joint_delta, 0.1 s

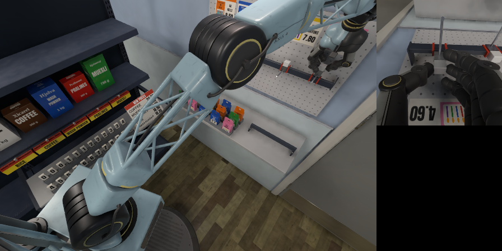R joints 36 46 -9 45 16 71 -112, 809 -564 424, 32 -8 -94, 36 93 4, 20, tips 0 -21 176, 30 15 178, 0 22 178, -30 15 177. Torso joints 543. Base. Camera 43 -285 835, 57 24 -78, 35 -94 -4

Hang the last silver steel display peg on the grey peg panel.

R503501504510504490495484t500504499i500499499m500493498r500500500 B500500500
